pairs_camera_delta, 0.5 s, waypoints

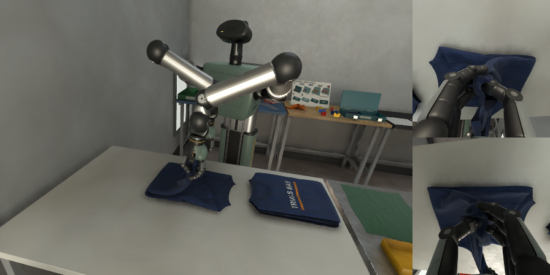R -15 69 1087, -15 90 42, 97 21 -11, 2, tips 0 -7 142, 23 2 144, 0 13 147, -23 4 144. L -56 149 899, -14 90 42, -97 -21 12, 1, tips 0 5 142, 23 3 142, 0 -13 148, -23 -2 144. Base. Camera 645, 6 -91 -41

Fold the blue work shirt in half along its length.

R: position x=+37 y=+45 z=+8 rotation rx=+0.5 ry=-0.9 rz=+1.1 grip=-2 thumb thumb_x=+0 thumb_y=+17 thumb_z=-9 index index_x=+0 index_y=-6 index_z=-3 middle middle_x=+0 middle_y=-16 middle_z=-6 ring ring_x=+0 ring_y=-6 ring_z=-3 | L: position x=+39 y=+45 z=+7 rotation rx=+0.0 ry=-0.6 rz=+1.4 grip=-1 thumb thumb_x=+0 thumb_y=-16 thumb_z=-9 index index_x=+0 index_y=+2 index_z=-1 middle middle_x=+0 middle_y=+18 middle_z=-7 ring ring_x=+0 ring_y=+5 ring_z=-2 | base forward=+0 left=+0 turn_left=+0.0
